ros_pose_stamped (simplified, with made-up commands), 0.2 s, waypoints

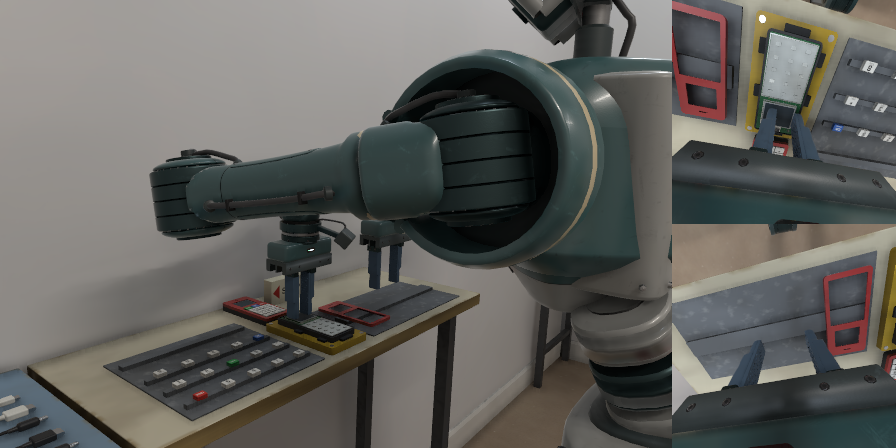R 424 -195 58, 0 0 -100, 0 100 0, 55. L 454 13 41, 0 0 -100, 0 100 0, 21. Base. Camera -150 642 341, 63 -75 -17, -76 -65 2
right_pose: {position: {x: 0.4244, y: -0.1951, z: 0.0583}, orientation: {x: -0.002, y: 1.000, z: 0.002, w: 0.000}}
right_gripper: {position: 0.0552}
left_pose: {position: {x: 0.4544, y: 0.0127, z: 0.0414}, orientation: {x: -0.001, y: -1.000, z: -0.001, w: 0.001}}
left_gripper: {position: 0.0212}
base: {forward: 0.0000, left: 0.0000, turn_left: 0.000}

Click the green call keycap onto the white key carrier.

right_pose: {position: {x: 0.4244, y: -0.1948, z: 0.0587}, orientation: {x: -0.002, y: 1.000, z: 0.002, w: 0.001}}
left_pose: {position: {x: 0.4461, y: 0.0502, z: 0.0423}, orientation: {x: 0.002, y: -1.000, z: 0.000, w: -0.001}}
base: {forward: -0.0006, left: -0.0002, turn_left: 0.000}
